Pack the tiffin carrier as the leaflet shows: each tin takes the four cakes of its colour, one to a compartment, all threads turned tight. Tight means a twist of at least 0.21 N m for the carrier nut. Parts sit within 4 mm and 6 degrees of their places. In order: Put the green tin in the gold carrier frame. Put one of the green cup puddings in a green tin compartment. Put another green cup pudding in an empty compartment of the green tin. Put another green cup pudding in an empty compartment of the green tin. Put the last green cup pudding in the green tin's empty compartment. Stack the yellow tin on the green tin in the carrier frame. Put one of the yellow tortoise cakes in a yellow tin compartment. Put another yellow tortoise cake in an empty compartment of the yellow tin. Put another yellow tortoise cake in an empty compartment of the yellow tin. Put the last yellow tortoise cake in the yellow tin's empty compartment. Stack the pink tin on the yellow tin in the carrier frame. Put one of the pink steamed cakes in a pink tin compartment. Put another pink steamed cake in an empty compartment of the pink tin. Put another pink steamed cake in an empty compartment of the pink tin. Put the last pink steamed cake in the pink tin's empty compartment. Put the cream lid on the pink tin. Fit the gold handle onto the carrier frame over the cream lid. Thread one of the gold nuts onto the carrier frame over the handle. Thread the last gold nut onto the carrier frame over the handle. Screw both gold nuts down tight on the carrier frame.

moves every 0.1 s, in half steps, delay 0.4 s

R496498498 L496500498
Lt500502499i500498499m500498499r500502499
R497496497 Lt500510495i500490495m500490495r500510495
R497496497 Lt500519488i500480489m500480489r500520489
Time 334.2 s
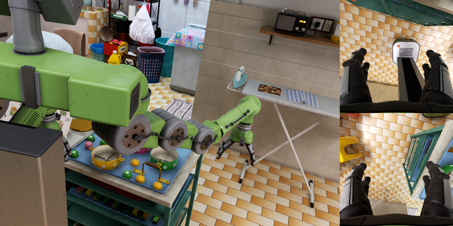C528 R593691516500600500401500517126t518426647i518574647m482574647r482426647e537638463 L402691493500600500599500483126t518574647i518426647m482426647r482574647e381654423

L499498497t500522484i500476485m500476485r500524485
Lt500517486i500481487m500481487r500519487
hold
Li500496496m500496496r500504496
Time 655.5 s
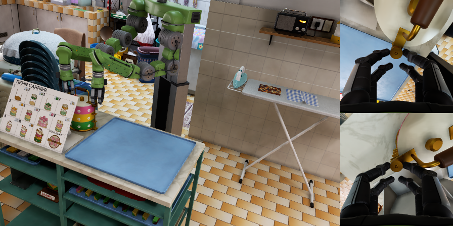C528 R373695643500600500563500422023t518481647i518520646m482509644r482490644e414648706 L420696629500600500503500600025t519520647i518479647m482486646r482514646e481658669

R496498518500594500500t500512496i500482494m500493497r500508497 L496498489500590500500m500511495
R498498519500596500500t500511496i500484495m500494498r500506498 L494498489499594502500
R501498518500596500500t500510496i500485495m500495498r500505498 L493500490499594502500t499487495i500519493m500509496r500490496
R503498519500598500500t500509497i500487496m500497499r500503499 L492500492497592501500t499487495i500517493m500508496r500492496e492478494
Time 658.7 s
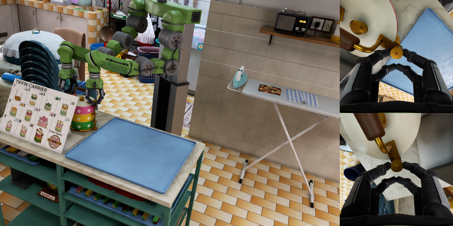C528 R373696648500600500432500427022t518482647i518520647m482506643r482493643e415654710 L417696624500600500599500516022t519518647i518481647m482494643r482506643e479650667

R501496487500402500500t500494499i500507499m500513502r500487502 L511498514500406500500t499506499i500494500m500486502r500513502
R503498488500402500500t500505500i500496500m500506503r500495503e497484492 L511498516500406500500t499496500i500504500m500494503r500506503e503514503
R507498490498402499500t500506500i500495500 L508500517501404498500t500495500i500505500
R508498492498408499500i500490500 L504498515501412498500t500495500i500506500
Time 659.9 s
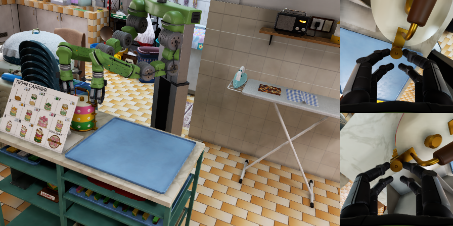C528 R372696643500600500551500414024t518480647i518520647m482514646r482486646e415648707 L420696628500600500516500599023t519519647i518480647m482490644r482510644e481658669

R505498518500594500500t500511496i500485494m500496498r500504498 L490498493500592500500e490478493
R508498517500588500500t500508497i500488496 L490498493500586500500t499489496i500516494m500508497r500492497e490480493
R506498511500560500500t500503499i500496499m500499500r500501500 L493498497499558502500t500496499i500506498m500503499r500497499e493486495
R504498506500520500500t500499500i500501500m500501500r500499500 L498496499499520502500t500501500i500499500m500499500r500501500
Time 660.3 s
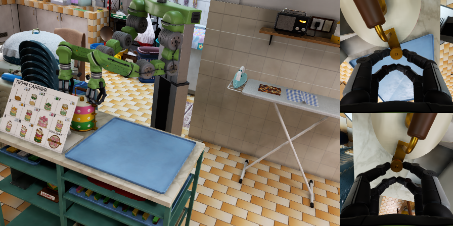C528 R372696646500600500485500401023t518482647i518520647m482507643r482493643e415651709 L419696626500600500574500568021t519519646i518481646m482494642r482506642e480654668

R498498499502468501500t500498500i500501500m500502500r500498500 L508498501498468499500
R494498493502424501500t500498500i500501500m500502500r500498500 L514498504498426499500t500501500i500499500m500498500r500502500
R496496489500404500500t500498500i500502500m500503500r500497500 L514498508500408500500t500502500i500499500m500498500r500502500
R499498488498402499500t500495500i500505500m500509501r500491501 L512498512500406500500t500506500i500495500m500492501r500508501
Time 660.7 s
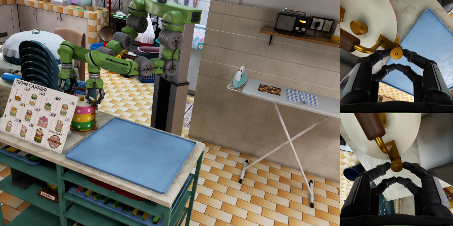C528 R373696648500600500432500427023t518481647i518521647m482507643r482493643e415654710 L416696625500600501599500517022t519520647i518481646m482494643r482506643e479650667

R500496489498402499500t500496500i500504500m500513502r500487502 L511498514500404500500t500505500i500496500m500487502r500513502
R502496490500402500500t500504500i500496500m500505503r500495503 L511500516500404500500t499496500i500504500m500494503r500506503e501518503
R507498490500400500500 L508500517500406500500t499495500i500505500e500516504
R509498491500408500500t500506500e501490492 L504498515500414500500t500495500i500505500e498514504
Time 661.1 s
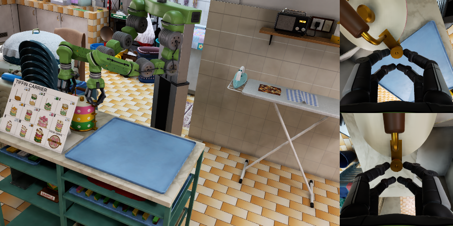C528 R372696647500600501469500405028t518479647i518523647m482509643r482491643e415651709 L418696625500600500583500556027t519521647i518479647m482492643r482508643e480653667

R506498496500442500500t500504500i500494500e502498495 L504498511500444500500t500495500i500505500
Rt500504499i500495499m500497499r500503499 L502498505t500496499i500506498m500504499r500496499
Rt500509496i500487495m500489496r500511496 Lt500491496i500514494m500512495r500488495
Rt500515493i500479491m500482492r500518492 Lt500486494i500521491m500519492r500481492
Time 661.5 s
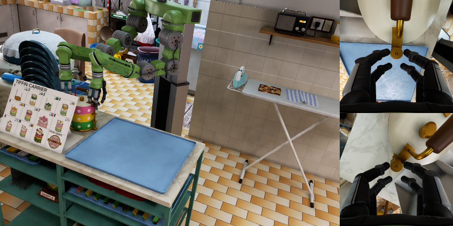C528 R372695644500600500541500409026t518480647i518522647m482518646r482482646e414647707 L420696628500600500527500596026t518521647i518479647m482483646r482517646e481657669

R501498503497506501500t500513494i500481492m500486494r500514494 L501498503500506500500t500486494i500521491
R499498508497538501500m500493497r500507497 L499498497500538500500t500485494i500522491m500511495r500489495
R496498514500574500500 L499498493500574500500
R497498516500592500500t500514495i500481493m500492497r500507497 L496496489500592500500
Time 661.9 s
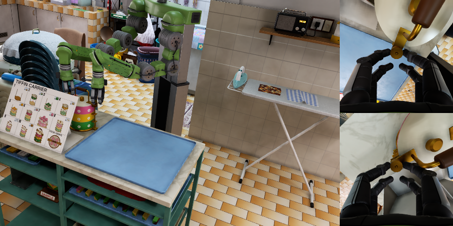C528 R373696643500600500563500422023t519482647i518520647m482513645r482487645e415647706 L420696629500600500503500600022t518519647i518481647m482488645r482512645e482658669

R499496517500594500500i500480492m500492496r500508496 L494496489500594500500
R501496518500594500500t500515494 L492496492499594502500
R503498519500594500500t500514494i500481492 L490498493499594502500e492478494
R507498518500594500500t500513495i500482493m500493497r500507497 L489498495499596502500e490474493
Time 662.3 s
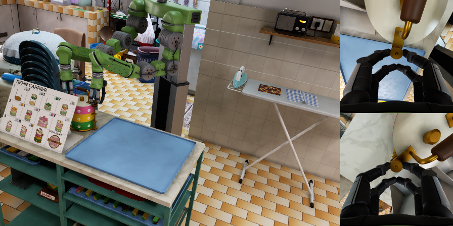C528 R372696644500600500539500408021t518482646i518519646m482506642r482494642e414649707 L420696628500600500530500596020t518518646i518482646m482494642r482506642e481657668

R508498517500588500500t500510496i500487495m500495498r500505498 L488496497500590500500t500489496i500516494m500507497r500493497e489478495
R506498511500558500500t500503499i500495499m500498499r500502499 L493496501500558500500t500496499i500506498m500503499r500497499e491486496
R503496508500520500500t500499500i500499500m500501500r500499500 L498496504499518502500t500501500i500499500m500499500r500501500
R500496500500468500500t500499500i500501500m500501500r500499500 L507498505499468502500t500501500i500499500m500499500r500501500
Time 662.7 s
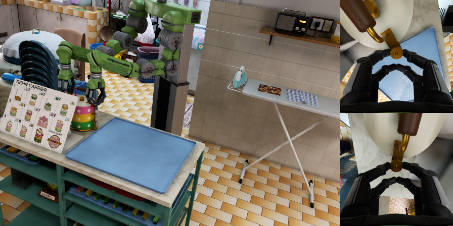C528 R372696647499600500471500404021t518482646i518519646m482506642r482494642e415652709 L418696625500600500584500554020t519518646i518482646m482494642r482506642e480653667

R496498494500426500500t500498500i500502500m500502500r500498500 L513498506500426500500t500501500i500498500m500498500r500502500
R496498489500408500500t500498500m500502500r500498500 L516498509501406498500t500502500i500498500m500498500r500502500
R498498490500404500500t500495500i500505500m500508501r500492501 L513498510500404500500t500505500i500495500m500492501r500508501
R500498489500404500500t500495500m500513503r500488503 L512500512500404500500t500505500i500495500m500487503r500513503
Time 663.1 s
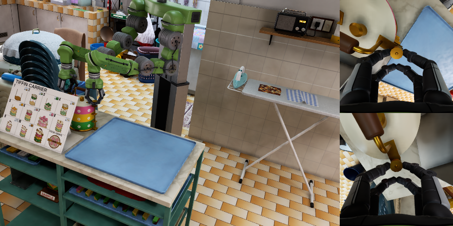C528 R373696648499600500434500425023t518481646i518520647m482507643r482493643e415654710 L416696624500600500599500514023t519520647i518481646m482493643r482507643e479650667

R503498488500404500500t500503500i500497500m500506504r500494504e498486495 L511500516501404498500t500496500i500503500m500494504r500506504e503514503
R507498490500404500500e500486491 L508498517501404498500t500495500e500512504
R509498491500412500500t500505500e501486492 L504498515500410500500t500495500m500502501r500498501e498516504
R506496496498448499500t500505500i500495500e500490496 L502498510500448500500t500497500i500501500m500501500r500499500
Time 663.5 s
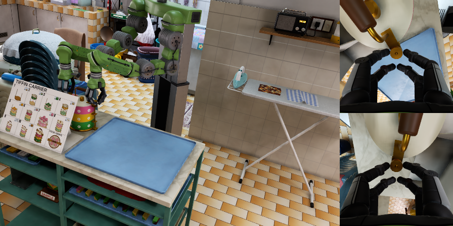C528 R372696646499600500489500401029t518478647i518523647m482510643r482490643e415650708 L419696626500600500573500568030t519523647i518477647m482490643r482510643e481654668

R503498503498490499500t500503499i500496499m500495499r500505499 L503500503500492500500t500494498i500508497m500508497r500492497
R499498508500538500500t500508497i500488496m500488495r500513495 L500500496500540500500t500489496i500516494m500516493r500484493
R496498514500574500500t500513494i500480491m500481491r500519491 L498500490500574500500t500486494i500522491m500520491r500480491
R497498516500590500500i500481492 L496498489500590500500i500520492m500514494r500486494
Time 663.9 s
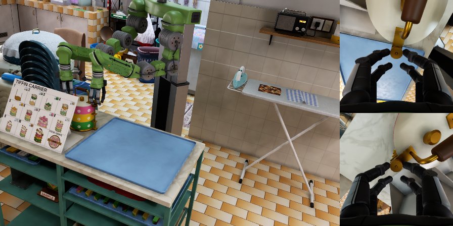C528 R372696643499600500555500416025t518480647i518521647m482517647r482483647e415647707 L420696628500600500512500599026t519520647i518479647m482483647r482517647e482658669

R499498517500592500500t500514495i500481493m500490496r500510496 L493498490500592500500t500485494i500521492m500512495r500488495
R501498518500592500500i500480492m500489496r500510496 L492498492499592502500m500511495r500489495
R503496519500592500500t500515494i500479492m500488495r500511495 L490496493499592502500t500486495e492478494
R507496518500592500500t500514495i500480492m500489495r500511495 L489498495497592501500i500519493m500510496r500490496e489476495
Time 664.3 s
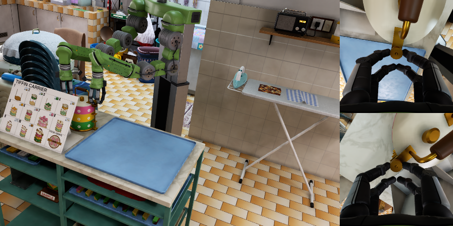C528 R372696644500600500538500407021t518481646i518519646m482506643r482494643e414648707 L420696627500600501532499595021t519518646i518481646m482494643r482506642e481657668

R508498517500586500500t500510497i500485495m500493497r500507497 L488498497497586501500t500490497i500514495m500507497r500493497e491478496
R506498511500558500500t500503499i500495498m500498499r500503499 L493498501500558500500t500496499i500505499m500503499r500497499
R503498508500520500500t500499500i500500499m500501500r500499500 L499498502500520500500t500500499i500499500m500500499r500500499
R498498499500468500500t500499500i500501500m500501500r500499500 L507498503500468500500t500501500i500499500m500499500r500501500
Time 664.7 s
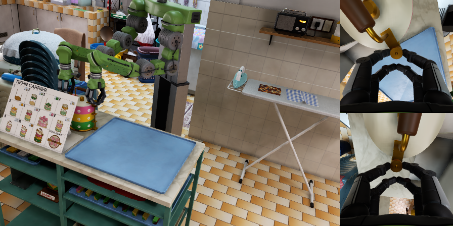C528 R372696647500600500471500404021t518482646i518519646m482505643r482494643e415651709 L418696625500600501585500553021t519518646i518481646m482495643r482506643e480653667

R494498493500426500500t500498500i500501500m500501500r500498500 L513498506500426500500t500501500i500498500m500498500r500502500
R495498491500408500500t500498500i500502500m500502500r500498500 L514498508500406500500t500502500i500498500m500498500r500502500
R499496488500404500500t500494500i500505500m500508501r500492501e496484489 L514500513500402500500t500506500i500495500m500492501r500508501
R503498488500404500500t500494500i500507500m500514502r500487502e499486488 L511498514500404500500t500507500i500494500m500486502r500513502e505518504
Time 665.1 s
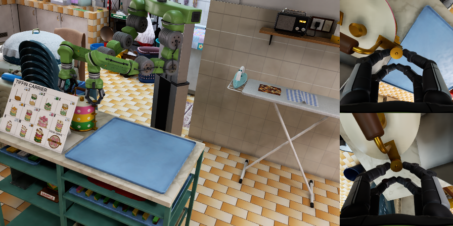C528 R373696648499600500434500425023t518481647i518520646m482507644r482493644e415653710 L416696624500600500599500514023t519519647i518480646m482494643r482507643e479649667

R505498489500404500500t500504500i500498500m500506503r500494503e500484491 L509498515500404500500t499497500i500503500m500494503r500506503e502514505
R504496491500404500500t500505500e501482492 L506496516500404500500t500495500
R508498492500412500500t500505500r500502501e501486492 L506500516501412498500t500495500
R506498496500446500500t500505500i500495500e502492496 L504500511501446498500t500495500i500505500
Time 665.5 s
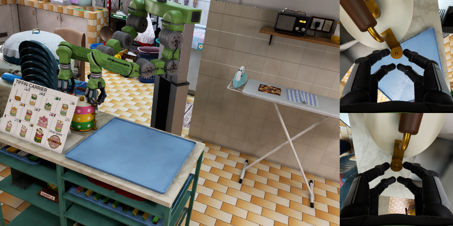C528 R371696646500600500489500401029t518477647i518523646m482510644r482490644e414650708 L419696626500600500573500569029t519523647i518477647m482490644r482510644e481654668

R502498501498492499500t500501500i500495500 L501498503500490500500t500499500i500502500m500501500r500499500
R499498508498540499500t500502500i500499500m500498500r500501500 L500500496500540500500t500494498i500510497m500509497r500491497
R496498514500574500500t500508497i500492497m500490497r500509497 L500500491500576500500t500489495i500518493m500517493r500483493
R497500516500588500500t500514495i500484494m500483493r500516494 L496498489500590500500t500485494i500522491m500519491r500481491
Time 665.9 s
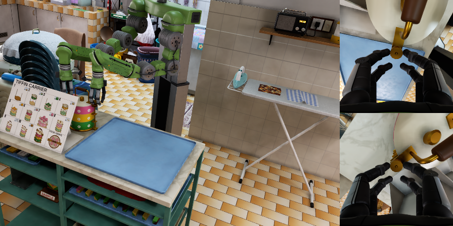C528 R372696643500600500555500417027t518479647i518522647m482516647r482483647e415647707 L420696628500600500512500599026t519521647i518479647m482484647r482517647e482657669

R499498517500592500500t500515494i500480492m500482491r500518492 L493498490499592502500
R503498519500592500500t501512495i500484494m500491495r500510495 L492496492499592502500t500485495i500521492m500512495r500488495
R505498519502592501500t501510496i500487496m500495498r500505498 L490496493499592502500e490476493
R507496518500592500500t500509497i500489496m500497499r500504499 L489496495500594500500e490474493
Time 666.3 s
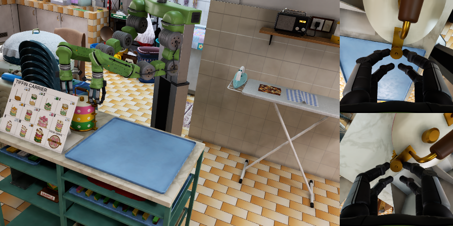C528 R372696644500600500537500407024t518481647i518520647m482513646r482486646e414648707 L420696627500600500532499595022t519519646i518481646m482492644r482508644e481656668

R509498515500586500500t500506498i500491497m500498499r500503499 L488496497497588501500t500489496i500516494m500508496r500492496e489478495
R506498511500558500500t500502499i500497499m500499499r500501499 L493498501497556501500t500496499i500505499m500503499r500497499
R504498506500520500500t500499500i500500499m500500499r500500499 L499498502500518500500t500501500i500499500m500499500r500501500
R498498499500468500500t500499500i500501500m500501500r500499500 L505498504500468500500i500499500m500499500r500501500
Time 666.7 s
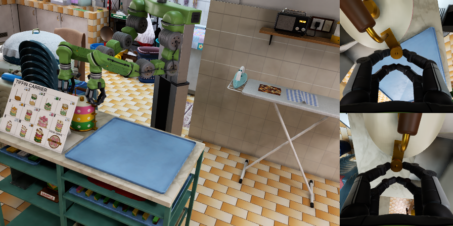C528 R372696647500600500471500404021t518482646i518519646m482505643r482494643e415651709 L418696625500600500585500553021t519518646i518482646m482495643r482506643e480652667

R496498494500426500500t500498500i500501500m500501500r500498500 L513498506500426500500t500502499i500499499m500498499r500502499
R496496489500406500500t500498500i500502500m500502500r500498500 L516498509500406500500t500502499i500498499m500498499r500502499
R499498488500404500500t500495500i500505500m500508501r500492501 L515500511500404500500t500505500i500495500m500492501r500508501
R500498489500404500500t500494500i500506500m500514502r500487502 L511500514500404500500i500494500m500487502r500513502
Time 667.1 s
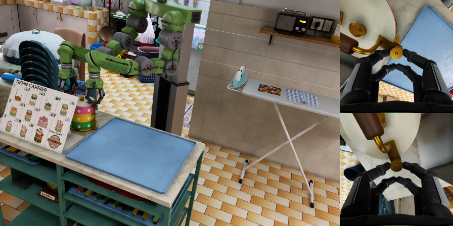C528 R373696648500600500434500425023t518481646i518520646m482507643r482493643e415654710 L416696624500600500599500514023t519519647i518480647m482494644r482507644e479649667

R504498491500404500500t500504500i500497500m500506503r500495503e496484494 L509498515500404500500t499498500i500502500m500494503r500506503e503516503
R507496490498404499500t500505500i500496500r500499502e501488492 L506498516500404500500e500512504
R507498490498412499500t500505500i500494500e501490492 L506498516500410500500t500495500r500499502
R504496495499444502500t500501500i500496500 L504498511500442500500t500496501i500504501m500501501r500499501
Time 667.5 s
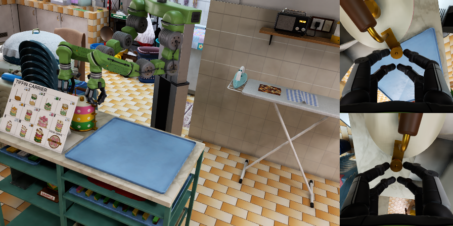C528 R372696646500600500489500401029t518478647i518523646m482510643r482489644e414650708 L419696626500600500573500568029t519523646i518478646m482490643r482510643e481654668

Ri500496500 L502500505t500496500i500504500
R503498503500498500500t500501500i500499500 Lt500499500i500505500
Rt500507498i500492497m500492497r500508497 Lt500495497i500507497m500507497r500492497
Rt500513495i500484493m500484493r500516493 Lt500489496i500515494m500515494r500485494
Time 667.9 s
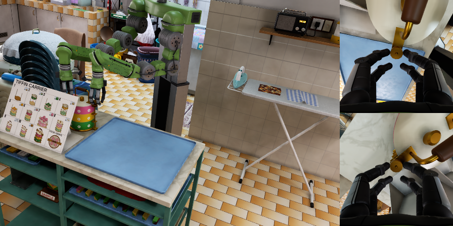C528 R372696643500600500555500417026t518479647i518522646m482516646r482483646e414648707 L420696628500600500512500599026t518521646i518479646m482484646r482517646e482658669

R502498505500506500500t500516493i500479491m500480491r500520491 L501498503500506500500t500484494i500521491m500520491r500480491
R500498509500538500500t500515494i500480492m500487494r500513494 L500498496500540500500
R498498514500572500500t500515494i500479492r500511495 L500498491500576500500i500521491m500511495r500489495
R497498516500588500500 L496496489500592500500i500520492m500510496r500490496
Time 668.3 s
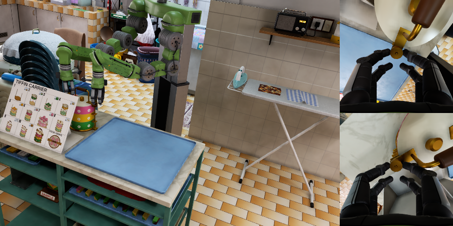C528 R373696642500600500563500422023t518480647i518520646m482514646r482486646e415647706 L420696629500600500503500600023t518519647i518481647m482485646r482515646e482658669

R499498517500592500500 L494498489500596500500t500487495i500519493m500509496r500491496
R503498519500592500500 L491498491499596502500i500518493m500508496r500492496
R503498519500592500500 L490498493499596502500t500488496i500516494m500507497r500493497e492474494
R505498518500592500500t501514495i500480493m500490496r500510496 L489496495499596502500t500489496m500506497r500494497
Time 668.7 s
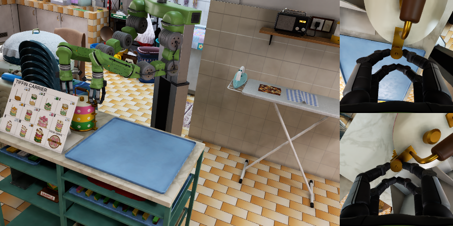C528 R372696644500600500540500408021t518482646i518519646m482506642r482494642e414648707 L420696628500600500530500595020t518518646i518481646m482494643r482506643e482657669

R508498517500586500500t500510496i500485495m500493497r500507497 L488498497500590500500t500492497i500512496m500504498r500496498
R508498512500558500500t500504499i500495499m500497499r500503499 L491498500498560499500t500497499i500504499m500502499r500498499
R504498506500520500500t500499500i500500499m500500499r500500499 L497498501497520501500t500501500i500499500m500499500r500501500
R500498500500468500500t500499500i500501500m500501500r500499500 L507498505499468502500t500501500
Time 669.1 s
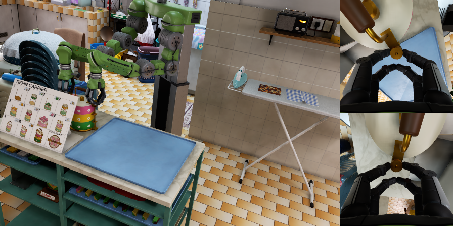C528 R372696647500600500473500404020t518482646i518519646m482506642r482494642e415651709 L418696625500600500585500552021t518518646i518481646m482494643r482506643e480652667

R496498494500428500500t500498500i500501500m500502500r500498500 L513498506500424500500t500501500i500498500m500498500r500502500
R496498489500408500500t500498500i500501500m500502500r500498500 L516498509500404500500t500502500i500498500m500498500r500502500
R499496488500404500500t500494500i500505500m500508501r500492501 L515498511500402500500t500505500i500495500m500492501r500508501e504520502
R500498489500406500500i500506500m500513503r500487503e498484490 L512500512500402500500t500506499i500494500m500487502r500513502e505516504
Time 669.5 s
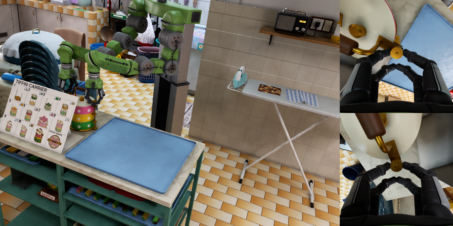C528 R373696648500600500436500423023t518481647i518520646m482507643r482493643e415653710 L416696624500600500599500511023t519520647i518481646m482493643r482507643e479649667

R503496488500408500500t500503500i500497500m500506503r500494503e498488490 L511500516500402500500t500496500i500503500m500494503r500506503
R507498490500406500500t500505500i500495500 L508498517500402500500t500495500
R507496490498412499500t500505500 L504496515500408500500
R505498498498448499500t500505500i500495500m500499501 L504500511501446498500t500495500i500505500
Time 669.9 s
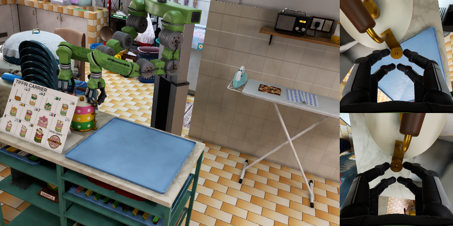C528 R372696646500600500491500400029t518478646i518523646m482510643r482490643e415650708 L419696626500600500574500567029t519523647i518478647m482490644r482510644e481654668

R503498503499492502500t501500500i500495500 L502500505500492500500t500497499i500504499m500504499r500496499
R499498508499540502500t500504499i500495499m500496499r500504499 L500498496500540500500t500492497i500513496m500512496r500488496
R496498514500574500500t500510496i500486495m500488495r500512496 L498500490500576500500t500487495i500521492m500519492r500481492
R496500518500588500500t500516494i500480491m500481491r500519492 L496498489500592500500t500486494i500522490m500517492r500483492e494474493
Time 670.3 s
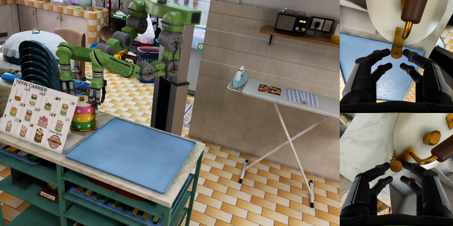C528 R372696643500600500556500417026t518479647i518521647m482516646r482483646e414648706 L420696628500600500512500599026t519521647i518479647m482483647r482517647e482658669

R499500517500590500500t500515494i500479491 L493498490500594500500t500484494i500522490m500512494r500488494
R501498518500590500500t500516494i500479491m500489495r500511495 L491498491500594500500i500521491m500511495r500489495
R503498519500590500500t500515494i500480492m500490496r500510496 L490496493499594502500i500521492
R505498518500588500500t500514495 L488498497499594502500t500485494
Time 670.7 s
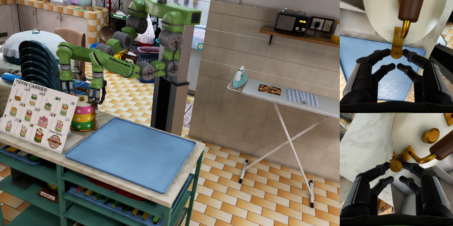C528 R372696644500600500537500407022t518481647i518519647m482512645r482488645e414649707 L420696627500600500532500595022t519519646i518481647m482494643r482506643e481657668

R508498517500584500500t500510496i500485495m500493497r500507497 L487498499499588502500t500489496i500516494m500508496r500492496
R506498511500556500500t500503499i500495499m500498499r500502499 L493498501500560500500t500496499i500506498m500503499r500497499
R503498508500518500500t500499500i500500499m500500499r500500499 L499498502500520500500t500501500i500500499m500499500r500501500
R500498500500468500500t500499500i500501500m500501500r500499500 L507498505498468499500t500501500i500499500m500499500r500501500e502502501
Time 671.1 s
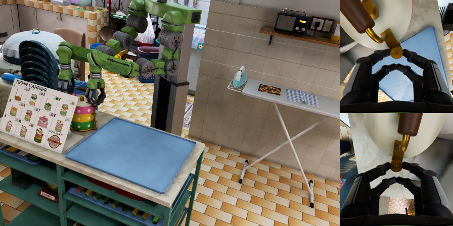C528 R372696647500600500472500404020t518482646i518518646m482506642r482494643e415651709 L418696625500600500586500552021t519519646i518482646m482494643r482506643e480652667

R496498494500428500500t500498500i500501500m500502500r500498500 L513498506498424499500t500502500i500499500m500498500r500502500e505512502
R496498489500410500500t500498500i500501500m500502500r500498500 L514498508500404500500t500502500i500498500m500498500r500502500e504520502
R499498488500406500500t500495500i500505500m500508501r500492501 L515500511500402500500t500506500i500495500m500492501r500508501e504522502
R500496489500406500500t500494500i500506499m500513502r500487502 L512498512500402500500m500487502r500513502e503522503
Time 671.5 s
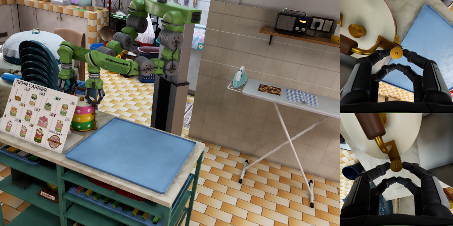C528 R373696648500600500436500423023t518481646i518520647m482507643r482493643e415654710 L416696624500600500599500511024t519520646i518480646m482493643r482507643e479650667

R502496490498406499500t500503500i500497500m500506503r500494503 L511498516500402500500t500496500i500503500m500494503r500506503e501520503
R507498490498406499500t500505500i500495500 L508500517500402500500t500495500e498520504
R508498492499414502500m500499502 L506498516500410500500t500495500e497518503
R506498496499448502500t500502500i500495500m500499501 L504498511500446500500t500495500i500504500e496512500
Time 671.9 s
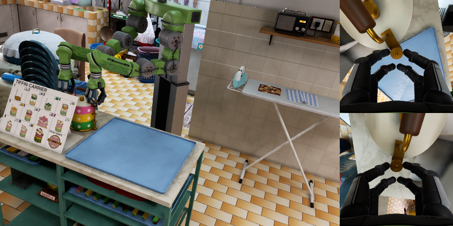C528 R372696646500600500491500400029t518478647i518523647m482510643r482490643e414650708 L419696626500600500574500567030t519523647i518478646m482490644r482510644e481653668

R504498502500490500500t501500500i500495500 L502498505500490500500t500497499i500504499m500503499r500497499e495502498
R499498508500538500500t500503499i500497499m500496499r500503499 L500500496500540500500t500492497i500512496m500511496r500489496e493490495
R496498514500574500500t500509497i500490496m500488496r500511496 L498500490500576500500t500487495i500521492m500518492r500482492
R496498518500588500500t500515494i500482492m500482492r500518492 L496498489500592500500t500486494i500522491m500517492r500483492
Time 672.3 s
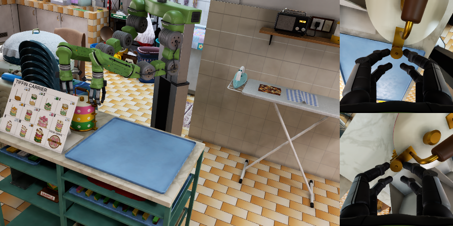C528 R372696643500600500555500417026t518479647i518521647m482517646r482483646e415647707 L420696628500600500512500599026t519521647i518479647m482483647r482517646e482658669

R498498519500590500500t500516494i500480492m500483492r500517493 L493498490500594500500t500485494i500521491m500512494r500488494
R501498518500590500500t500516494i500479491r500512495 L491498491500594500500m500511495r500489495e491476491
R503496517500590500500e501516507 L490496493499594502500i500521492e492474494
R505496518500590500500 L488496497499594502500e492474494
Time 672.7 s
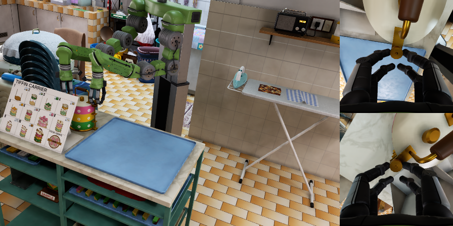C528 R372696644500600500538500407023t518480647i518519646m482512645r482487645e415648707 L420696627500600500532500595021t519519646i518481646m482493643r482507643e481656669

R508498517500584500500t500511496i500484494m500492496r500508496 L487496499499588502500t500489496i500516494m500508496r500492496
R506498511500556500500t500504499i500494499m500497499r500503499 L491498500500558500500t500496499i500506498m500503499r500497499
R504496506500518500500t500499500i500501500m500501500r500499500 L499496502500520500500t500501500i500499500m500499500r500501500
R500498500500468500500t500499500i500501500m500501500r500499500 L507496505500468500500i500499500m500499500r500501500
